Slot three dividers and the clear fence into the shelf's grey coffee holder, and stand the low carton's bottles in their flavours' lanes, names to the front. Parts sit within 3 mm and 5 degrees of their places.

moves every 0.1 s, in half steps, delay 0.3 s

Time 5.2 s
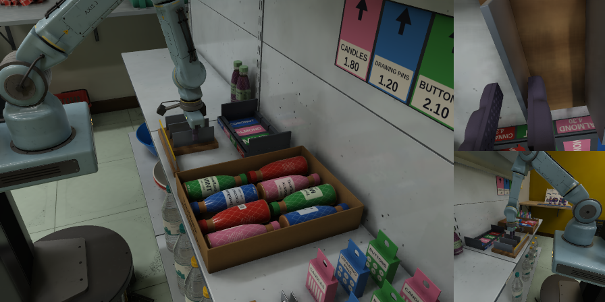C533 R471650501500600500468500595024e449521488

R500498500500500500476
hold
hold
hold
hold
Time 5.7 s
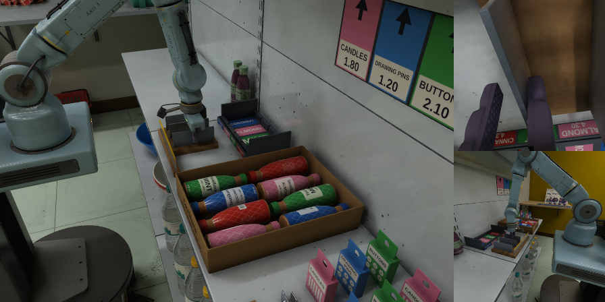C533 R471651501500600500468500595024e449522488

hold
hold
hold
R502474501
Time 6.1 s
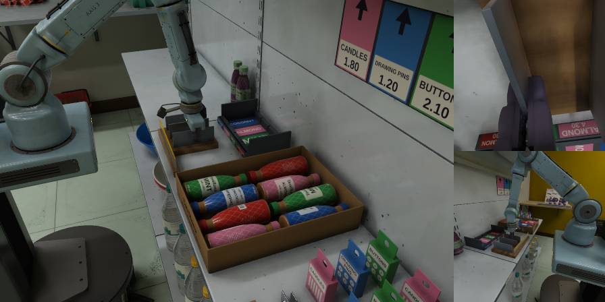C533 R471651501500600500468500595003e449521488

R510450503
R544456507
R585474509
R612488510
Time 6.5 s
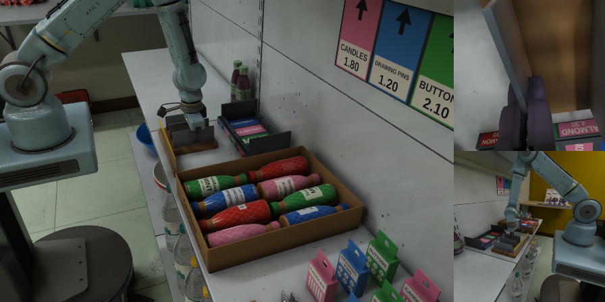C533 R471648501500600500468500595003e448520487

R620496511500498500500e545550478
R626500512
R622500512
R608498512
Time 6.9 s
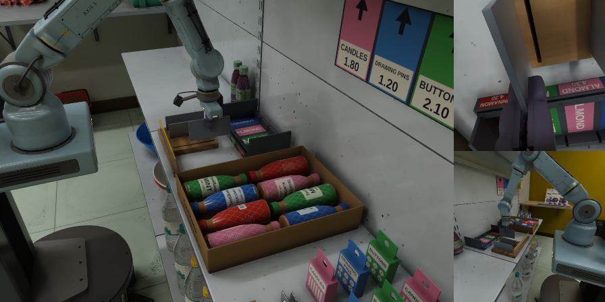C533 R491641503499600500468500595003e453524481

R596498510500498500500
R572506508
R546516506
R523512503
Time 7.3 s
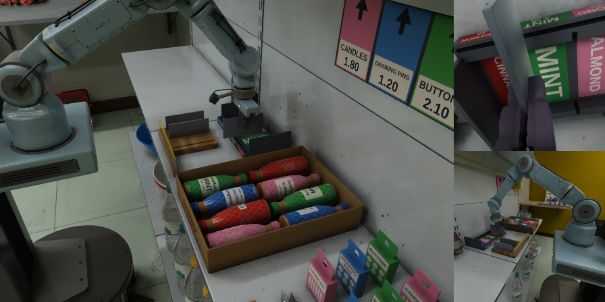C533 R513641506499600500467499594003e460534480

R506504501
hold
hold
R499504502501500498500
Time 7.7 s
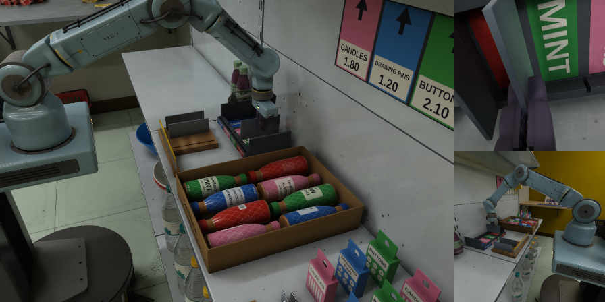C533 R525644507499600500466499594003e465544482

R499508502
R499514502
R502516501
R500510500
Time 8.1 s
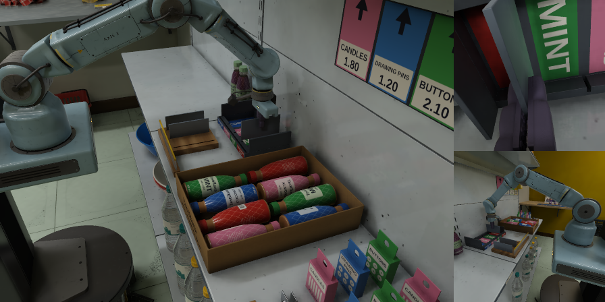C533 R525644507500600501466499594003e465544482

hold
hold
R500500500
R500498500
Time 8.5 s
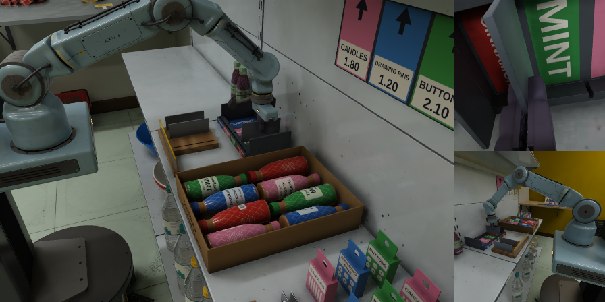C533 R525647508500600501466499594003e465545482

R500488500
R500476500
R500482500
hold
hold
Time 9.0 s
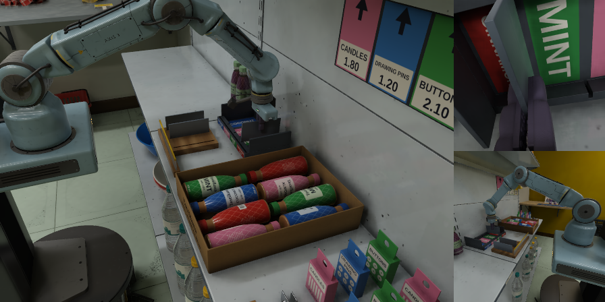C533 R525646508500600501466499594003e465545482

R500498500
hold
hold
R500494500
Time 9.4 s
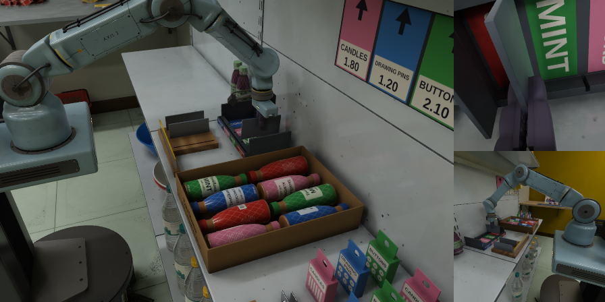C533 R525643508500600501466499594003e464543482

R500492500
R500498500501500494500
R498508499504500488500
hold
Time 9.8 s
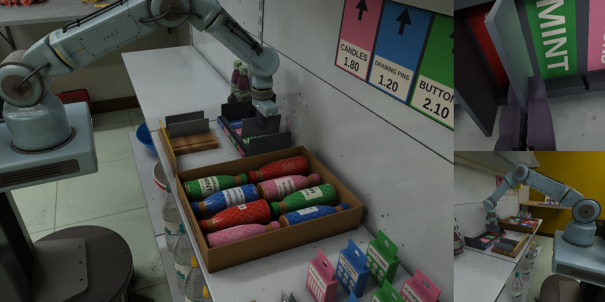C533 R525642508500600501466499594003e464543482

hold
hold
hold
hold
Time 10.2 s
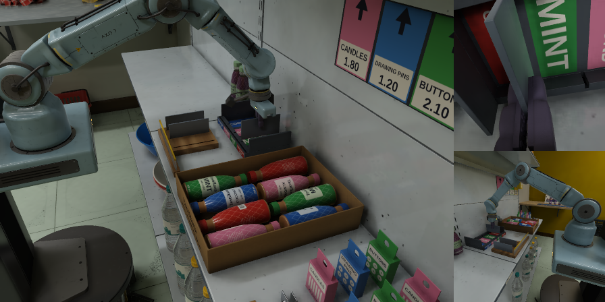C533 R525643507505600502466499594003e463541481

R500504500
R500510500
R500514500
R500516500
hold
R500504500
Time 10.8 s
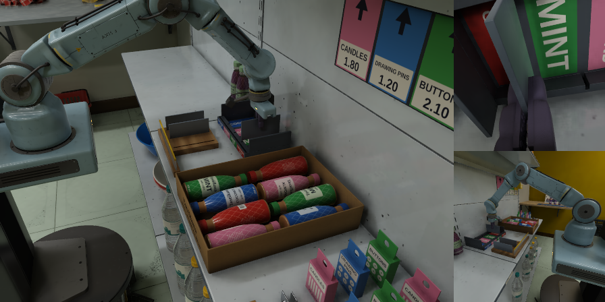C533 R525644507505600502466499594003e464542481

hold
hold
R500508500
R500518500
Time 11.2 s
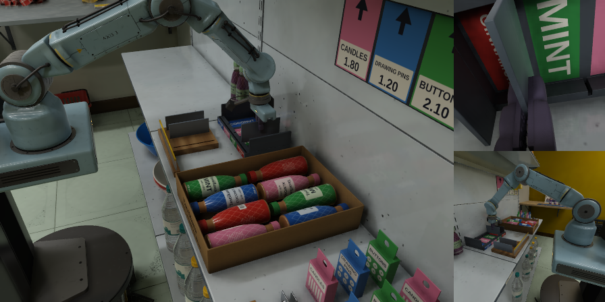C533 R525646507505600502466499594003e464543481

R500522500
R499520502
R499512502
hold
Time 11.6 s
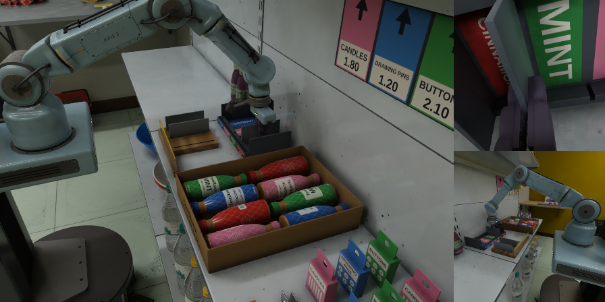C533 R525649507505600502466499594003e465544481

hold
R500502500500500500510
R500502500500500500508
hold
hold
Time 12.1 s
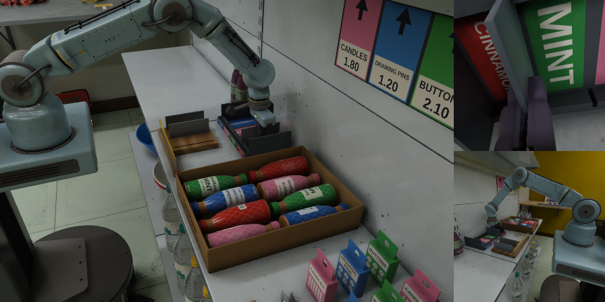C533 R525651508505600502466500594003e466546482

R499488502
R498466504
R482448509500500500510
R453440512
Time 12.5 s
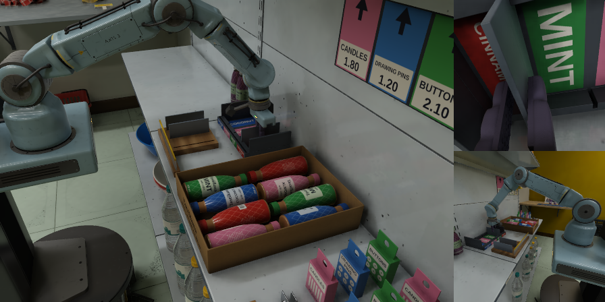C533 R525651508505600502466500594014e465545482

R426448518499500502500
R404460521
R394468523498502504500
R391470525499502506500
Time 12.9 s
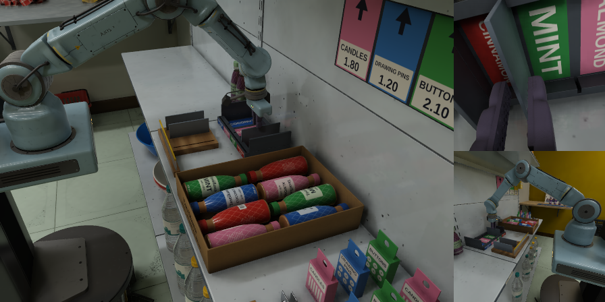C533 R518640510505600502466500594024e458532483

R391472525e446442513
R392472524498500504500e444444514
R401472522498502504500
R418478519498502504500
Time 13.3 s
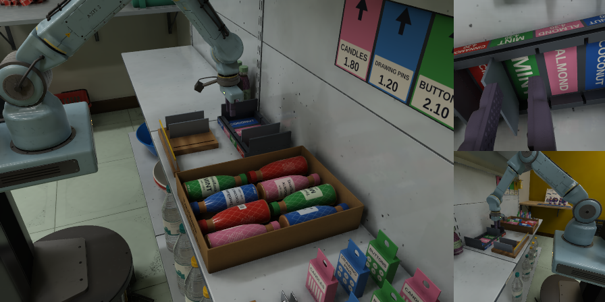C533 R494632515502600501467499594024e446517487

R447486511
R477494506
hold
hold
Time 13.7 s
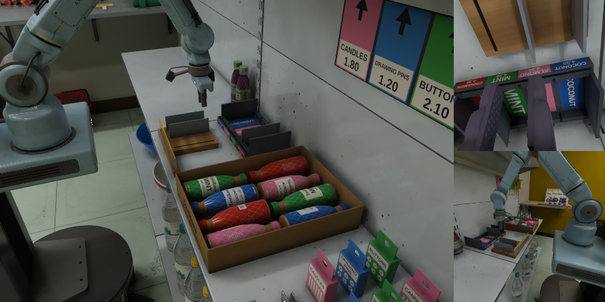C533 R474627519501600500468500595024e436509490

hold
R485528495
R471554490
R471568487501500503500
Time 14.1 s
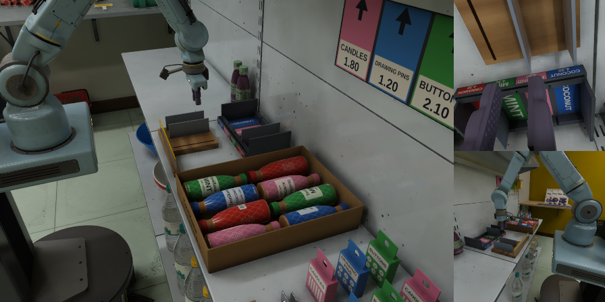C533 R473626519500600500468500595024e436509490

R473570486
R485562490
R494552495
R500544496
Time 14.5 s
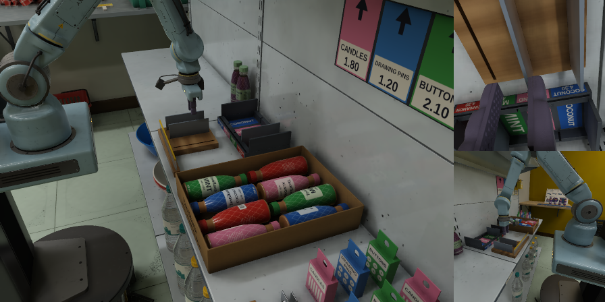C533 R467638517499600500468499595024e441515494

R501532494
R502516496
R500504500
hold
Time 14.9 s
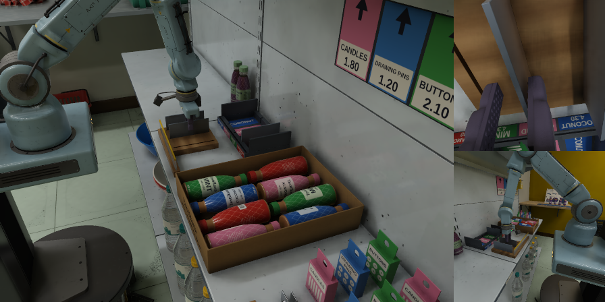C533 R466649516499600500468499595024e446522498

R500500500500500500476
hold
hold
hold
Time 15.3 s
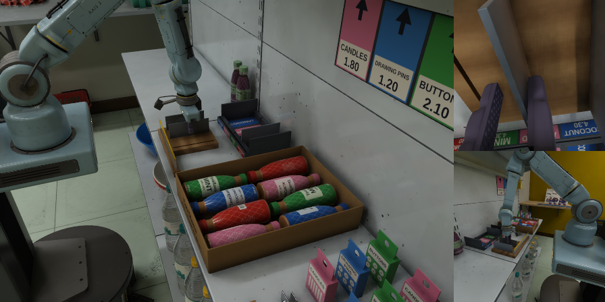C533 R466651515499600500468499595024e446522498

hold
hold
hold
hold
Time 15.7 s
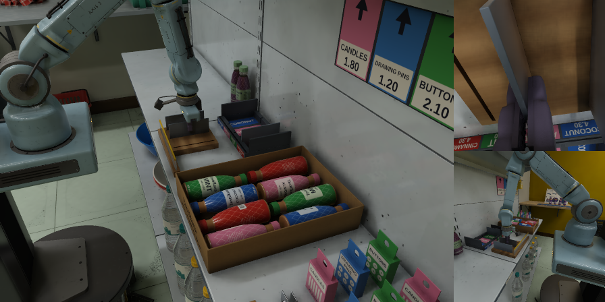C533 R466651515499600500468499595003e446522498

R502472501
R508448502
R542456506500500500500
R585478509
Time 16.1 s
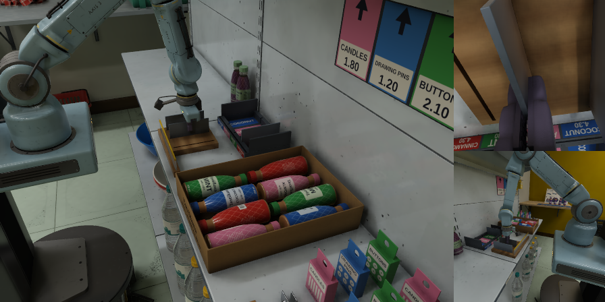C533 R466650515499600500468500595003e445520497

R610490513
R621494514500498500500
R624498516
R621500514
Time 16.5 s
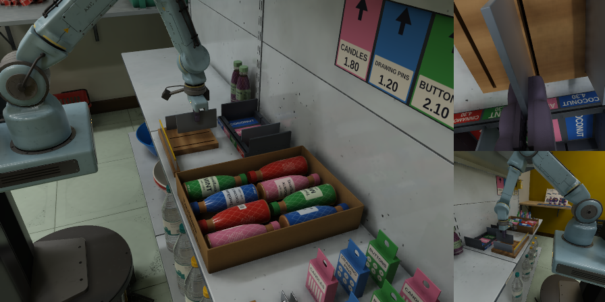C533 R479642517499600500468500595003e448521492

R608500512
R596500510
R570508508501498498500
R547516508
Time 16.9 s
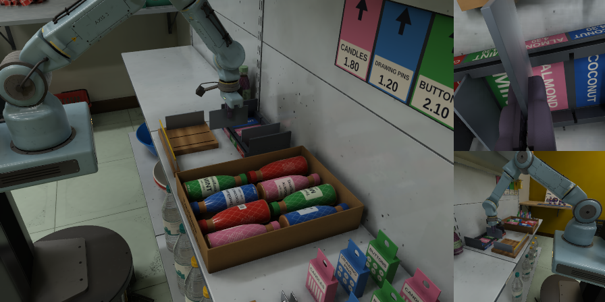C533 R503642520499600500467499594003e456531490

R522514505
R506504501
hold
hold
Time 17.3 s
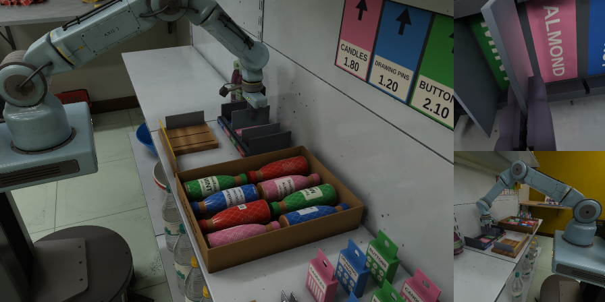C533 R520644522499600501466499594003e462544491

R499504502
R499508502
R499512502
R500514500
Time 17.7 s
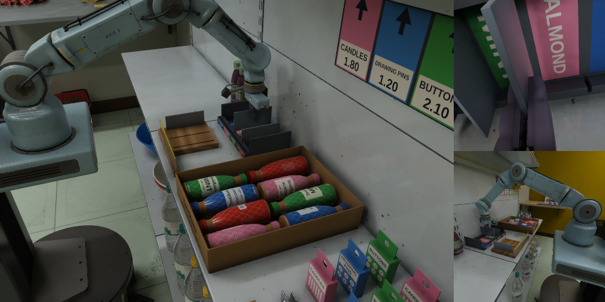C533 R520644522499600501466499594003e462544491

R500510500
R500504500
hold
hold
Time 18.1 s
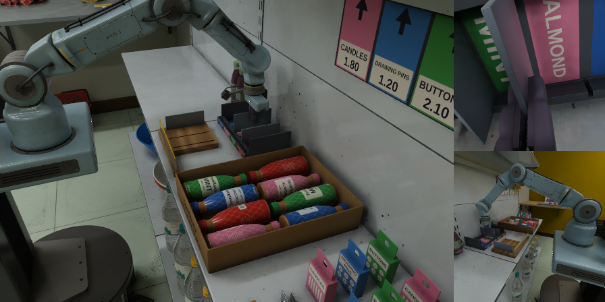C533 R520646523499600501466499594003e463545491

R500510500
R500518500e506512496
R500522500e506514496
R500518500e504512500
